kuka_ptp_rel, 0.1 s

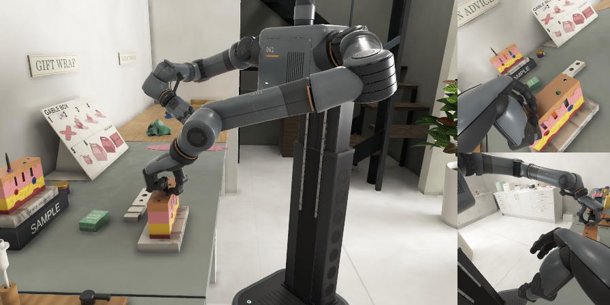R joints 14 72 -20 123 126 -77 -16, 342 -161 222, -67 25 -70, 36 93 0, 62, tips 16 7 124, 27 86 125, 6 86 125, -16 85 121. L joints 63 57 -76 96 92 -34 -5, 606 83 127, -9 -15 -98, -61 79 -6, 1, tips 17 -32 107, 25 -55 109, 6 -44 70, -13 -41 62. Torso joints 771. Base. Camera 924 773 471, -57 -77 -30, -80 59 1

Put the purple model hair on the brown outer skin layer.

R: GRIP(62.2)
L: PTP_REL {A1 -0.01, A2 -0.03, A3 0.01, A4 -0.07, A5 0.05, A6 -0.02, A7 -0.06}
L: GRIP(7.5)
L: SET_thumb({thumb_x -0.1, thumb_y -1.0, thumb_z 0.0})
L: SET_middle({middle_x 0.0, middle_y 0.0, middle_z 2.0})
L: SET_ring({ring_x 0.0, ring_y 1.0, ring_z 2.0})
